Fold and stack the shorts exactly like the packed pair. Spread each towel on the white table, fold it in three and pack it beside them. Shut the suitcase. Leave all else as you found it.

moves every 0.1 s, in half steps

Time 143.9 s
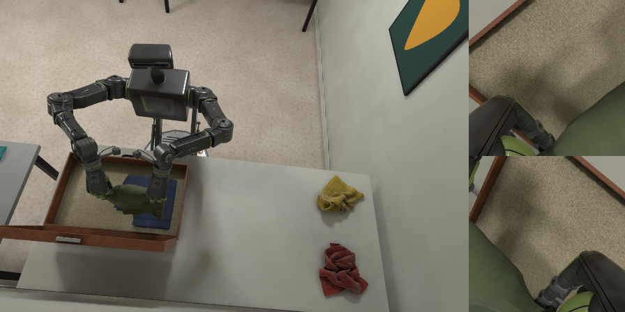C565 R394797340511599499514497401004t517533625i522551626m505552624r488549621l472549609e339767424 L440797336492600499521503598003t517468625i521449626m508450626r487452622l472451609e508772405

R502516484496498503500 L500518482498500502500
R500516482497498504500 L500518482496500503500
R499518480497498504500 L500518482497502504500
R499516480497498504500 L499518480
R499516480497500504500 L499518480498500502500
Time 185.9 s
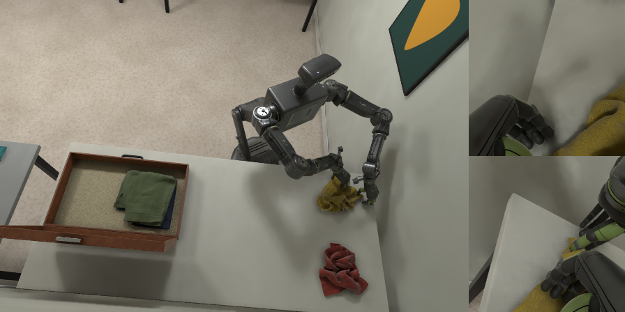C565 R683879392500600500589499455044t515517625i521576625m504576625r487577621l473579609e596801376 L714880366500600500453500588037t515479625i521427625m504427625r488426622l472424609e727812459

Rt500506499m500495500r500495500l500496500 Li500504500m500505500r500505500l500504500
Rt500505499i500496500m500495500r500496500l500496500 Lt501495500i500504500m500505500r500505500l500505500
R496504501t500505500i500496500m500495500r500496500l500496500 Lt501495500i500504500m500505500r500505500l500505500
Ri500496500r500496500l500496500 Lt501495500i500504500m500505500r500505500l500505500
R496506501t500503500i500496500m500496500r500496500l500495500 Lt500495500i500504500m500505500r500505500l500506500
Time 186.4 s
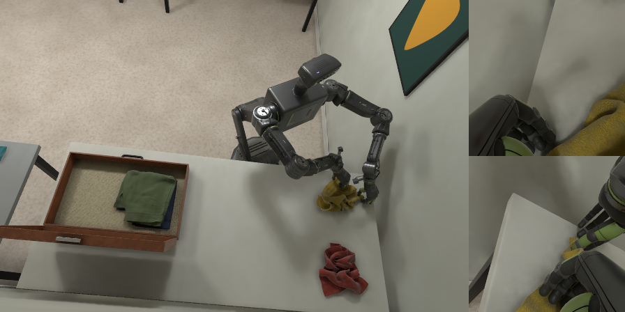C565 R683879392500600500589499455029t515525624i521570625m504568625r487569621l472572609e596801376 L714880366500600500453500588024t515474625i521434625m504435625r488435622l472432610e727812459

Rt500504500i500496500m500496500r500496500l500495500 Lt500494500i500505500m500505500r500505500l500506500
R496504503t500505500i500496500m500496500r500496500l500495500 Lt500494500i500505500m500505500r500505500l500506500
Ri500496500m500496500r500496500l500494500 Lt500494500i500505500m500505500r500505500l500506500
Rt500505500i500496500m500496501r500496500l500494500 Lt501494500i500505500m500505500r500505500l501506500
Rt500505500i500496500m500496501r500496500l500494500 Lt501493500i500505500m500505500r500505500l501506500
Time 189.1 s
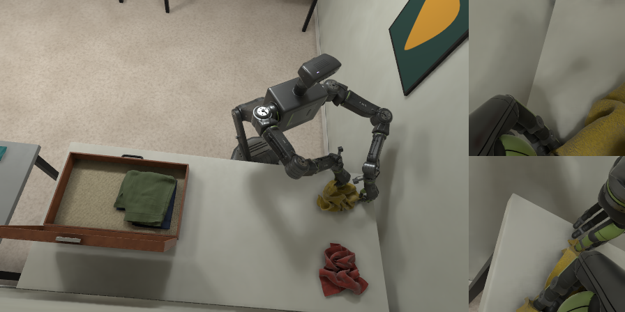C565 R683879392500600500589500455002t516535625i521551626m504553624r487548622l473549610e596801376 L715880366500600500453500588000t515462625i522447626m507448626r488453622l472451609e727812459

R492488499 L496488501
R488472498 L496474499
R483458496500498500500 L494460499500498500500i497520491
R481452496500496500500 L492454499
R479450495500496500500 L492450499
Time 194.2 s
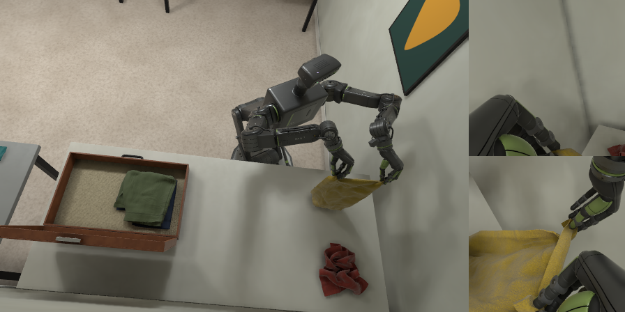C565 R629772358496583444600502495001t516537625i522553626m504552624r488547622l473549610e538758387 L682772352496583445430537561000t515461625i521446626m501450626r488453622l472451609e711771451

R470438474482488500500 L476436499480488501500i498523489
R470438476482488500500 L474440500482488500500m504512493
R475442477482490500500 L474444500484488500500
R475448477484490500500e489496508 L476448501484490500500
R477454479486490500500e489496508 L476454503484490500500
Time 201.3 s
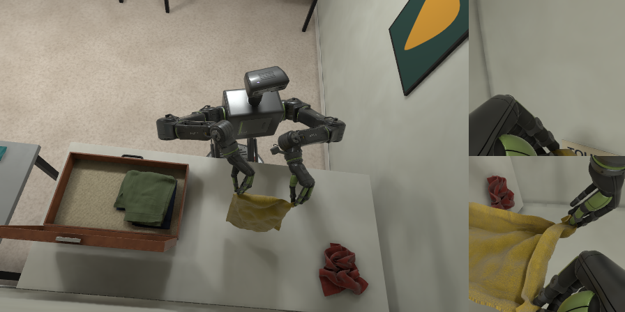C565 R522749330484567427598503481000t515540624i522554627m505546621r488547622l473549610e453758396 L574749319485567428437550560000t514461625i520446626m501450626r488453622l472451609e627759403

hold
hold
R501500492 L503500494
R502504482498498500500 L506504483498498500500
R504508473 L505508477
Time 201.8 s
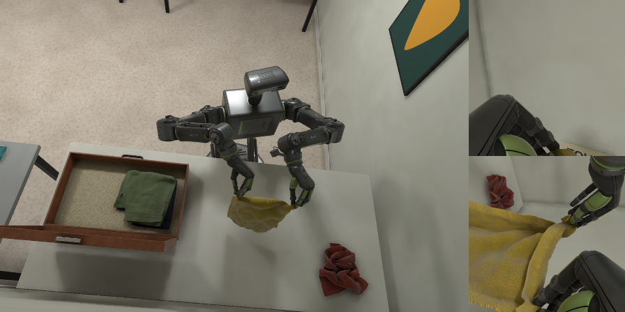C565 R521750327484566427598502481000t515540624i522554627m505546621r488547622l473549610e453758395 L574750316485567427436550559000t514461625i520446626m501450626r488453622l472451609e626760403

R504508469498498500500 L504508473498498500500
R503508465498496500500 L504508471498498500500
R503508463 L506508469498496500500
R503510459498496500500 L507510465496496501500
R502510457 L507510463
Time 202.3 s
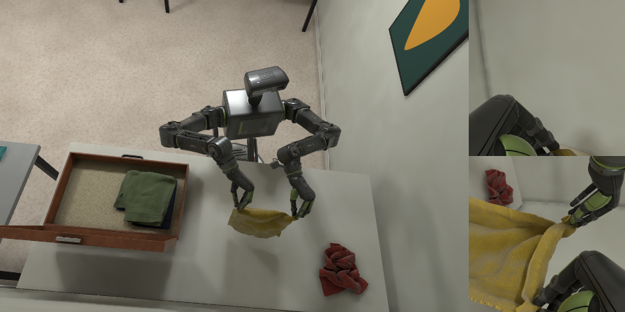C565 R522753316487566426599502484000t515540624i522554627m505546621r488547622l473549610e456761390 L575753306487566426435551556000t514461625i520446626m501450626r488453622l472451609e623763399

R504512455496496501500e516506484 L509512460498496502500
R506512453496496501500 L507512459496496503500e476510487
R504512453496496503500 L507512459496496501500e474510487
R504512453498496500500 L507512459496496501500e472514484
R504512451498496500500 L506514457496496501500e470516484
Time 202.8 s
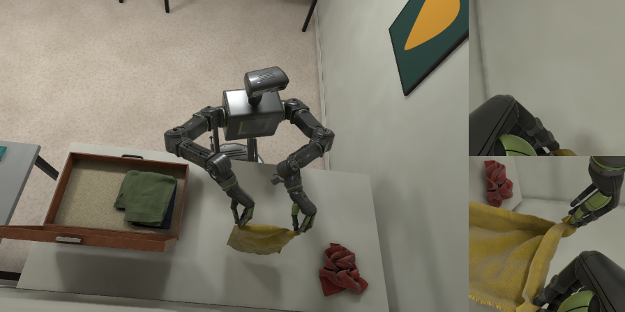C565 R522757301489564424599502488000t515540624i522554627m505546621r488547622l473549610e461763385 L576757294489564424433551553000t514461625i520446626m501450626r488453622l472451609e617767395

R504512451496496501500 L506514457498496500500
R504512455496496501500 L509512460498496500500
R504510457498496500500 L507510463496496501500
R505510459498496500500 L505508465
R505510461 L506510467496498501500
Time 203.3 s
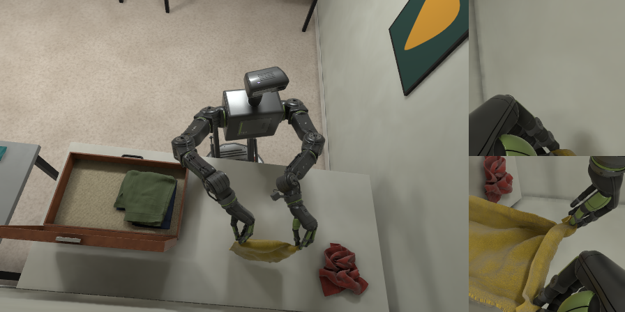C565 R523761288492563423600502491000t515540624i522554627m505546621r488547622l473549610e469767379 L578761282491563423431552550000t514461625i520446626m501450626r488453622l472451609e607771392

R501508466496498503500 L506510471
R504506471 L507508475498496502500
R503504475498498500500 L505506479498496502500
R503504479 L504504483
R503500490498498500500 L503500492
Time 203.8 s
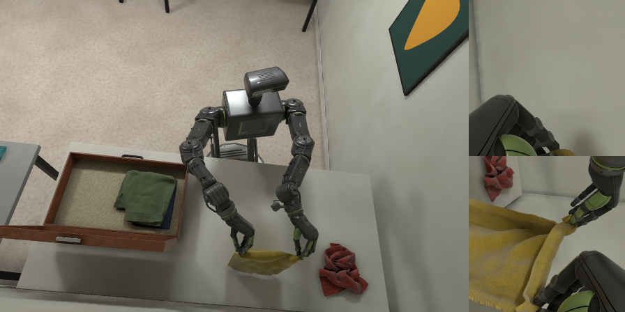C565 R523763280493562422600503493000t515540624i522554627m505546621r488547622l473549610e477769375 L578763275493562422430552548000t514461625i520446626m501450626r488453622l472451609e597775390

hold
hold
hold
hold
hold
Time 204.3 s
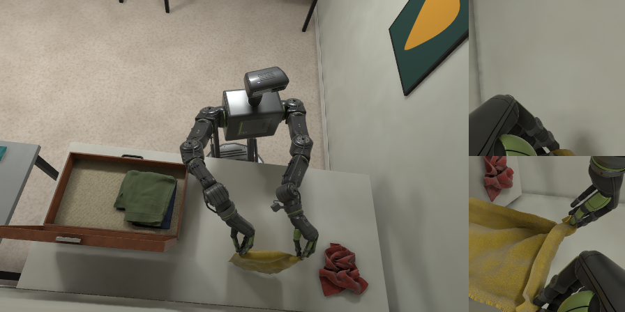C565 R523763280493561421600503493000t515540624i522554627m505546621r488547622l473549610e478769375 L579763275493562422430552548000t514461625i520446626m501450626r488453622l472451609e595775390

L505500505
hold
R503498504
hold
hold
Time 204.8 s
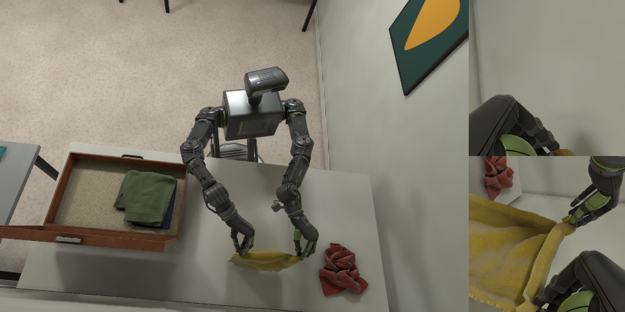C565 R523763279493561421600503493000t515540624i522554627m505546621r488547622l473549610e478769375 L579763275493562422430552548000t514461625i520446626m501450626r488453622l472451609e596775390

hold
hold
hold
hold
hold
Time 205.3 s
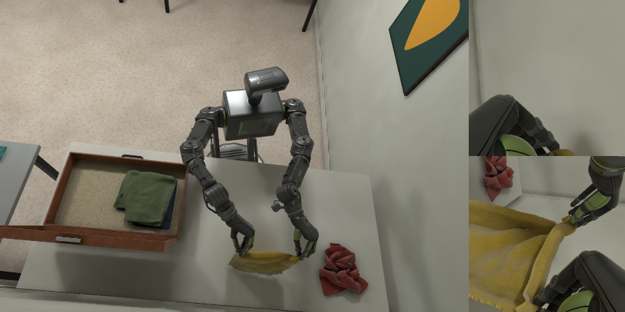C565 R523763279493561421600503493000t515540624i522554627m505546621r488547622l473549610e478769375 L579763275493562422430552548000t514461625i520446626m501450626r488453622l472451609e596775390

hold
hold
hold
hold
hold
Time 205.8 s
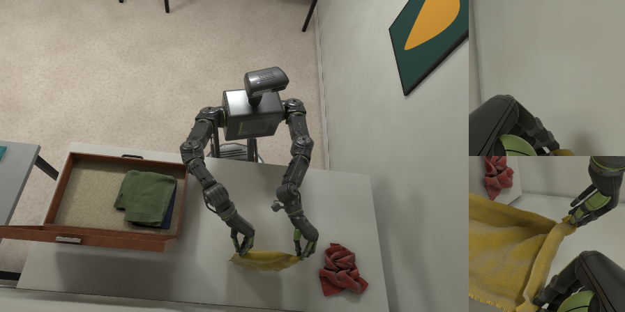C565 R523763279493561421600503493000t515540624i522554627m505546621r488547622l473549610e478769375 L579763275493562422430552548000t514461625i520446626m501450626r488453622l472451609e596775390

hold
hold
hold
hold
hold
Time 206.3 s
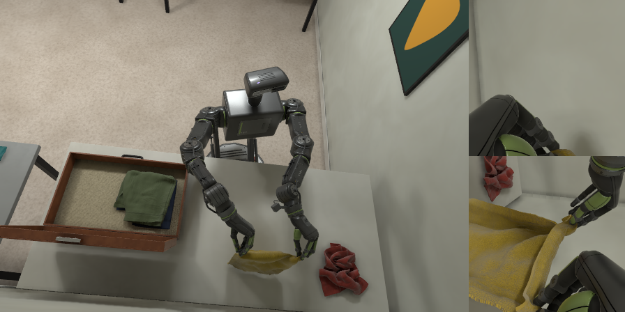C565 R523763279493561421600503493000t515540624i522554627m505546621r488547622l473549610e478769375 L579763275493562422430552548000t514461625i520446626m501450626r488453622l472451609e596775390

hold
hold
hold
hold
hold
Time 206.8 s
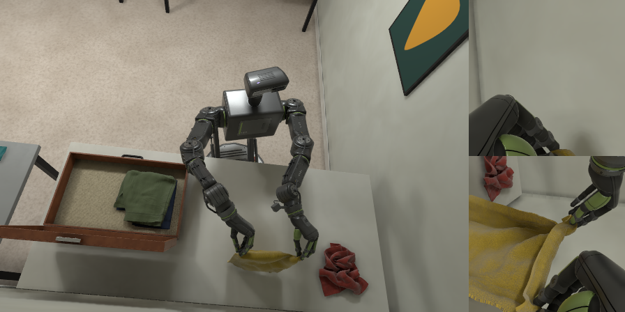C565 R523763279493561421600503493000t515540624i522554627m505546621r488547622l473549610e478769375 L579763275493562422430552548000t514461625i520446626m501450626r488453622l472451609e596775390

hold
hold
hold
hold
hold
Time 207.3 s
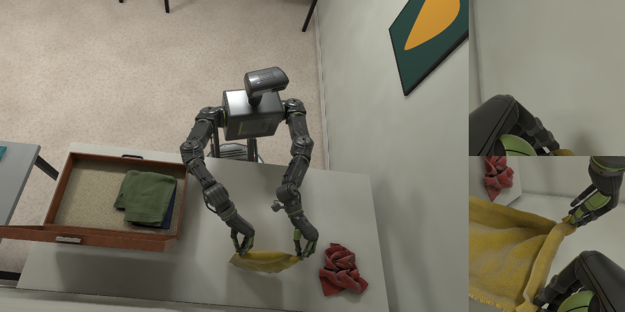C565 R523763279493561421600503493000t515540624i522554627m505546621r488547622l473549610e478769375 L579763275493562422430552548000t514461625i520446626m501450626r488453622l472451609e596775390

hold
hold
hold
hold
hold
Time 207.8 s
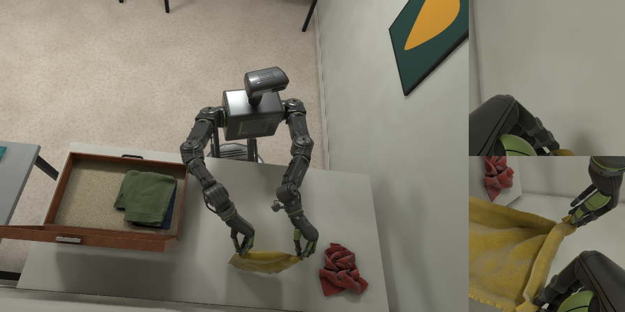C565 R523763279493561421600503493000t515540624i522554627m505546621r488547622l473549610e478769375 L579763275493562422430552548000t514461625i520446626m501450626r488453622l472451609e596775390

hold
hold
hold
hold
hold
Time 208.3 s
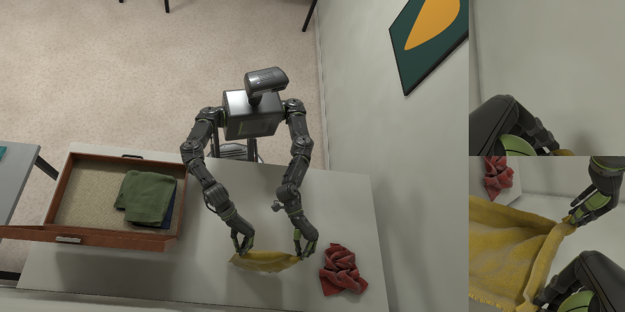C565 R523763279493561421600503493000t515540624i522554627m505546621r488547622l473549610e478769375 L579763275493562422430552548000t514461625i520446626m501450626r488453622l472451609e596775390

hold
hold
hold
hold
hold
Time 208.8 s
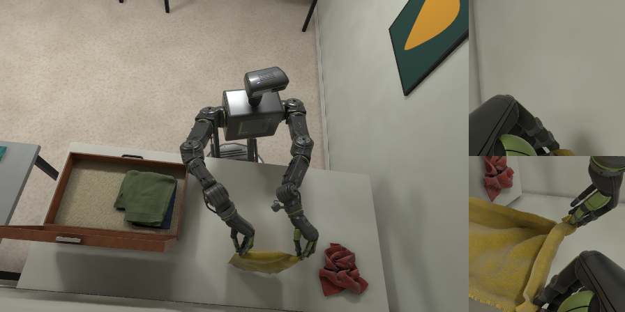C565 R523763279493561421600503493000t515540624i522554627m505546621r488547622l473549610e478769375 L579763275493562422430552548000t514461625i520446626m501450626r488453622l472451609e596775390

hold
R501510510504500499500 L504510512502500500500
R502524514508500499500 L504522516506500499500
R502530518510500499500 L507530519510500499500
R503530524510500501500e476506503 L505530524510500499500
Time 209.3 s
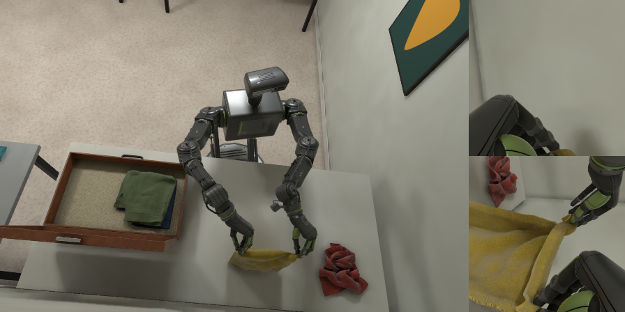C565 R523769282493566425600502493000t515540624i522554627m505546621r488547622l473549610e474771375 L579769277493566425430550551000t514461625i520446626m501450626r488453622l472451609e602776389

R502528532510500501500 L506528531512500500500
R503524538512500498500 L507524539512500500500
R504522546514500498500 L506522548514500498500e542494509
R505522554516500498500 L507522554516500498500e540490511
R506522558516500500500 L508524557516500498500e540492511
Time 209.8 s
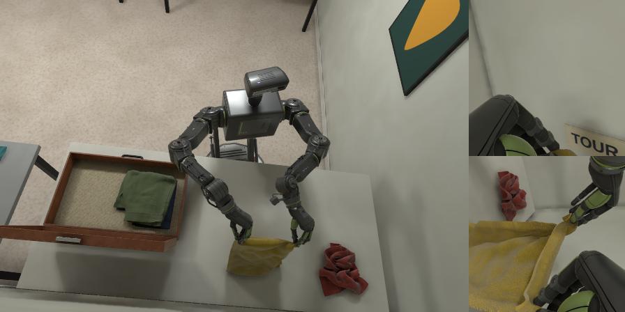C565 R524777294494575434600502494000t515540624i522554627m505546621r488547622l473549610e465772378 L581777289494575434430545556000t514461625i520446626m501450626r488453622l472451609e614774391

R506526558516500500500 L508528557516500498500
R506530558516500498500 L507530556516500500500
R505534554514500498500 L507532554516500500500
R507536552514500498500e471508512 L505536554514500498500
R507538552514500498500 L505538552514500498500
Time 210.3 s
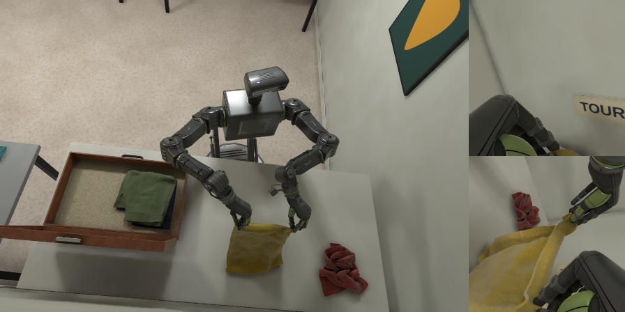C565 R526786309495583445600502494000t515540624i522554627m505546621r488547622l473549610e456774381 L582787304495583444431538562000t514461625i520446626m501450626r488453622l472451609e625774393

R507538552512500500500 L507538550514500500500
R504540548512500500500 L506538548514500500500
R506538544512500498500 L506538546512500498500
R506536542512500498500 L506538544512500498500
R505536540512500498500 L505536540512500498500e517504506
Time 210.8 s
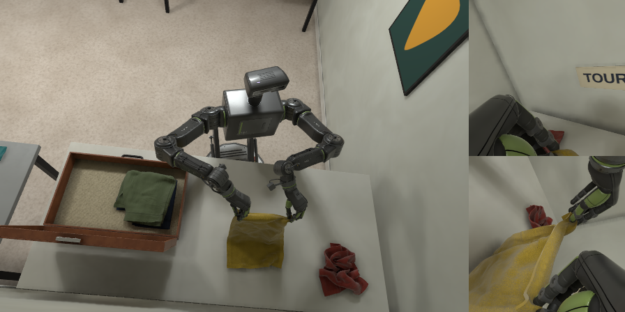C565 R527798321496589454600501494000t515540624i522554627m505546621r488547622l473549610e449778384 L583798316496589454431531566000t514461625i520446626m501450626r488453622l472451609e632777395

R505534538512500500500 L507534535510500499500
R503532534510500501500 L505532534510500499500
R504530530508500499500e489504508 L504532530510500501500
R503528526508500499500e491504505 L503528526508500501500
R503520522506498499500 L505520522506500499500
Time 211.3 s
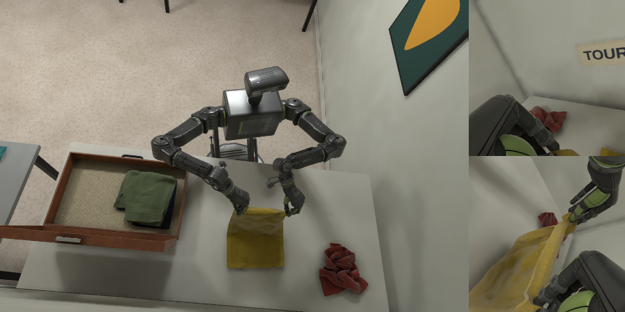C565 R527807329496592462600501494000t515540624i522554627m505546621r488547622l473549610e446781386 L584807324496592461431526568000t514461625i520446626m501450626r488453622l472451609e635779395

R502512514504498499500 L504510514
L501504506502500500500
hold
L502498502
hold
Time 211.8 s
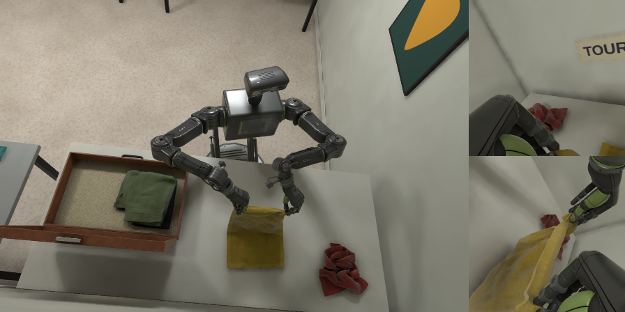C565 R527808330497593463600501495000t515540624i522554627m505546621r488547622l473549610e445782386 L584808325497593463431525568000t514461625i520446626m501450626r488453622l472451609e636780395

hold
L502496502
R504496501 L502496500
hold
R502498502
hold
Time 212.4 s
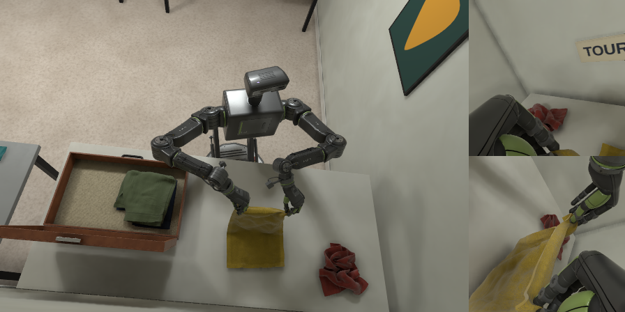C565 R528808330497593463600501495000t515540624i522554627m505546621r488547622l473549610e445782386 L584808325497593463431525568000t514461625i520446626m501450626r488453622l472451609e636780395

hold
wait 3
B496501500
B484504499
B468509498
R502490516 B457512498
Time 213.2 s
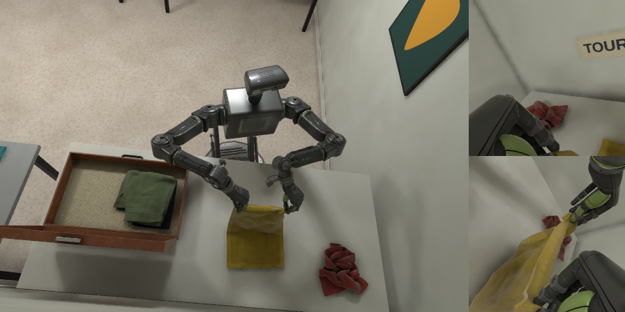C565 R528809335497593464600501494000t515540624i522554627m505546621r488547622l473549610e445782393 L584809329497593463432525569000t514461625i520446626m501450626r488453622l472451609e636780402

B453513498
B458511498
B471508498
hold
hold
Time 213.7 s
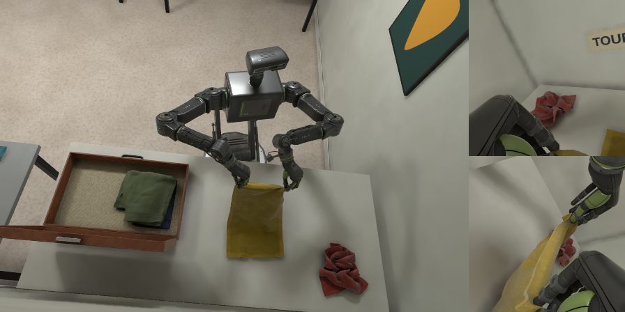C565 R529807358497592462600501494000t515540624i522554627m505546621r488547622l473549610e447782412 L585807352496592462432526569000t514461625i520446626m501450626r488453622l472451609e637780420

hold
hold
hold
hold
hold
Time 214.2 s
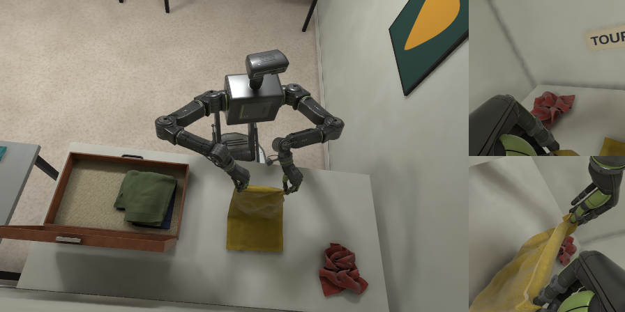C565 R529808355497593463600501494000t515540624i522554627m505546621r488547622l473549610e447782412 L585808350496593462432525569000t514461625i520446626m501450626r488453622l472451609e638780420

hold
hold
hold
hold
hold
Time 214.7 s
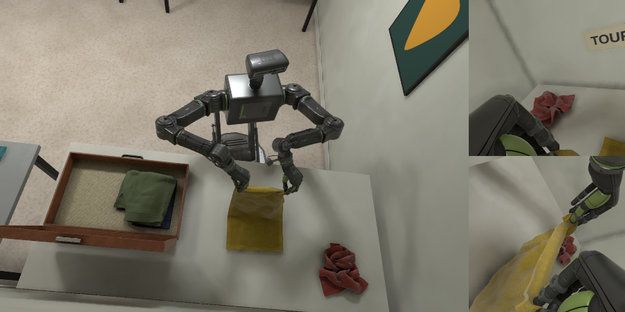C565 R529808355497593463600501494000t515540624i522554627m505546621r488547622l473549610e447782412 L585808349496593463432525569000t514461625i520446626m501450626r488453622l472451609e637780420

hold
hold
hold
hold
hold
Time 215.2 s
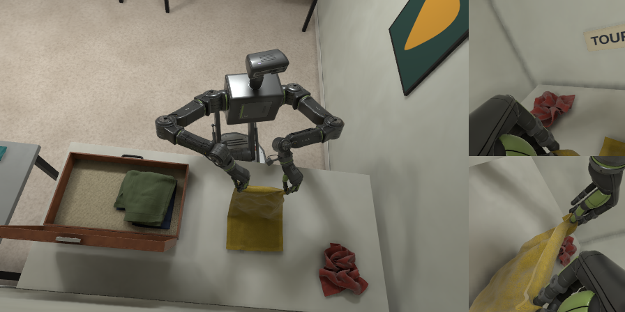C565 R529808355497593463600501494000t515540624i522554627m505546621r488547622l473549610e447782412 L585808349496593463432525569000t514461625i520446626m501450626r488453622l472451609e638780420

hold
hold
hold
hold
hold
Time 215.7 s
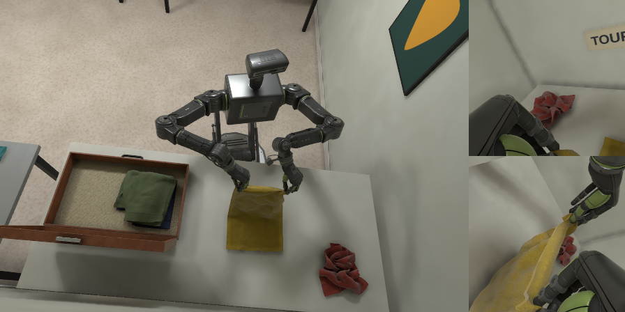C565 R529808355497593463600501494000t515540624i522554627m505546621r488547622l473549610e447782412 L585808349496593463432525569000t514461625i520446626m501450626r488453622l472451609e638780420

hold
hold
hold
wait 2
R503510506 L503510508
R503522510502498500500 L504522512502498500500
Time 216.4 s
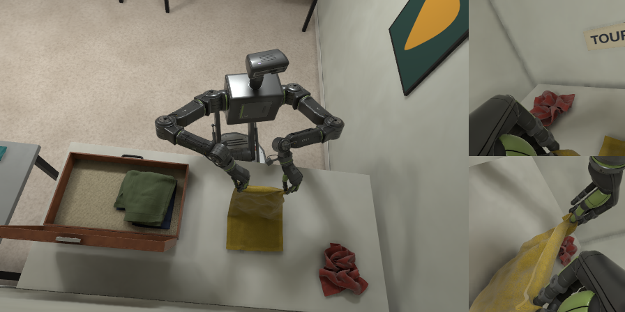C565 R529810355497593463600501494000t515540624i522554627m505546621r488547622l473549610e447782412 L585810350497593463432525569000t514461625i520446626m501450626r488453622l472451609e638780420

R504528512504498499500 L504528516504498499500
R504530514504498499500 L502530518504498499500
R502534518504500501500 L505532520504498499500
R503536522504500501500 L505534522506498499500
R505534526506498499500 L504534528506500499500
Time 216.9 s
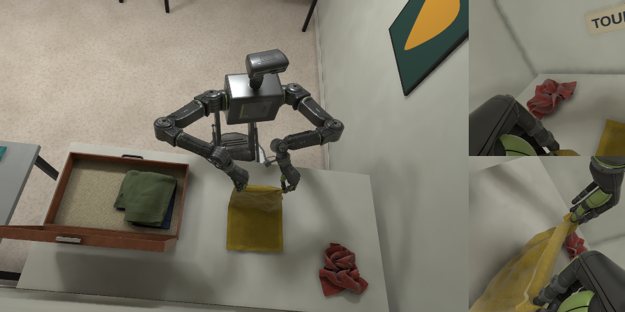C565 R529819359497594467600501495000t515540624i522554627m505546621r488547622l473549610e445786412 L586819355498594467431522569000t514461625i520446626m501450626r488453622l472451609e639784419

R506534529508498499500 L504536532508500499500
R505536536508500499500 L507538535508500499500e510510503
R505538538506500499500e489508510 L507538539508498501500e513506504
R506540542508500499500 L506538544508498501500e509494507
R506540544508498499500 L504540544508500499500e509492507
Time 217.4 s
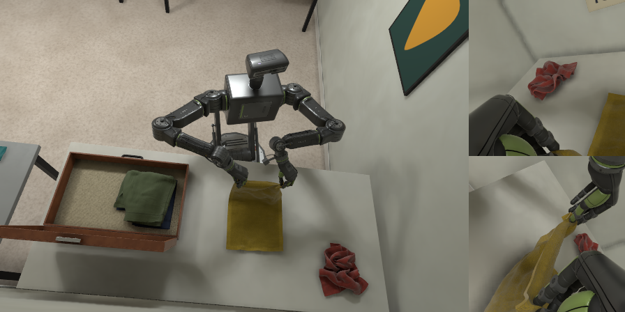C565 R531830369498597474600501496000t515541624i522554627m505546621r488547622l473549610e442789414 L587830365498596474430518570000t514461625i520446626m501450626r488453622l472451609e642786420

R504542544508498501500 L506540544508500499500e507496505
R506544542508500501500 L506544544510498499500e507492505
R506544542508500499500 L506544546510498499500e506498503
R504544544508498499500 L504544546508500499500e504508499
R504544546508498499500 L504544546508500499500e504498501
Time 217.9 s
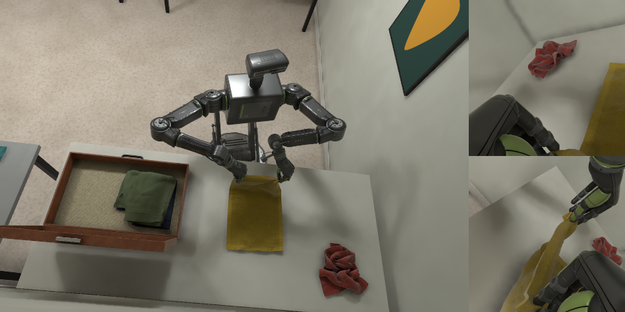C565 R531843381499598481600501497000t515541624i522555627m505546621r488547622l473549610e439793415 L588843377499598481430513571000t514461625i520446626m501450626r488453622l472451609e644786421

R506544546508498499500 L506544546508498501500e500494502
R506544544508498499500 L506544546508498501500e498506498
R506542542508500501500 L506544544508498499500
R505544540508500501500 L506544542508500499500
R503544540508498499500 L503544540508500499500
